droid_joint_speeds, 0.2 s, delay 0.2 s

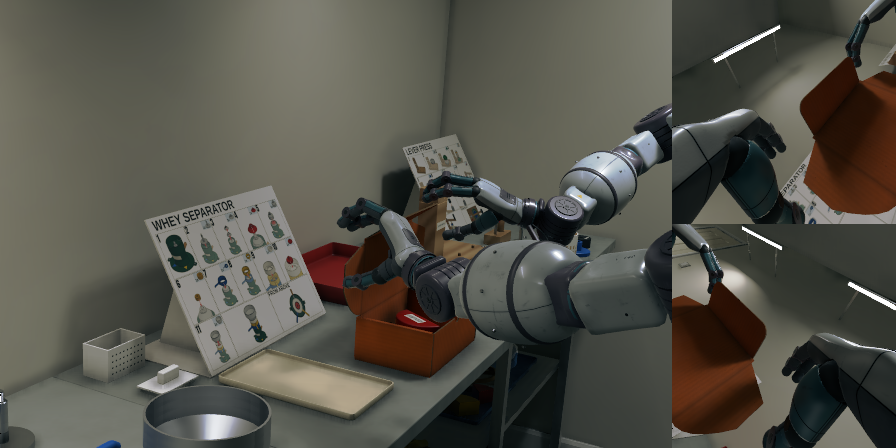R joints 73 53 -99 117 -57 -59 98, 696 -109 230, 91 8 -41, 34 44 83, 85, tips 22 5 153, 30 111 154, 6 111 155. L joints 43 65 -57 104 -102 -26 143, 735 286 232, 88 -23 -41, -26 49 -83, 85, tips 21 -5 153, 30 -111 154, 6 -111 154. Torso joints 543. Base. Camera 165 1702 645, 38 -89 -23, -91 -40 5

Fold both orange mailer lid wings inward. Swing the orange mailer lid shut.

[0.11, -0.17, -0.01, -0.30, 0.14, 0.09, 0.09, 0.28, 0.000, 0.000, 0.000, 0.000, 0.000, 0.000, 0.000, 0.000, 0.000, 0.14, -0.26, 0.02, -0.26, 0.03, 0.15, -0.07, 0.29, 0.000, 0.000, 0.000, 0.000, 0.000, 0.000, 0.000, 0.000, 0.000, 0.003, 0.000, 0.000, 0.00]
